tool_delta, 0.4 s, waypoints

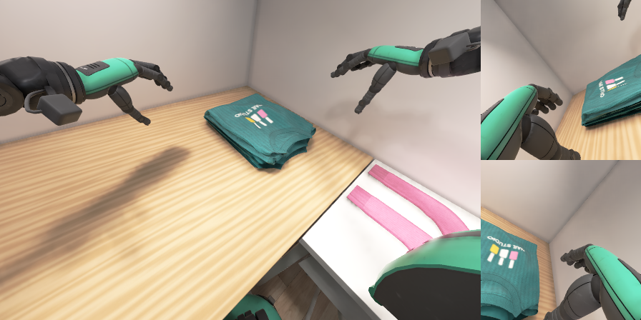R 289 147 412, -17 91 37, -36 -41 84, 96, tips 15 -12 123, 21 104 125, 4 106 125, -13 107 121, -27 101 104. L -181 194 354, 30 81 51, -42 59 -69, 80, tips 15 1 125, 21 -94 126, 4 -95 126, -13 -94 122, -27 -94 107. Base. Head -20 32. Camera 379, 6 72 69, 100 -9 0

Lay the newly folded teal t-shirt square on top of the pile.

done
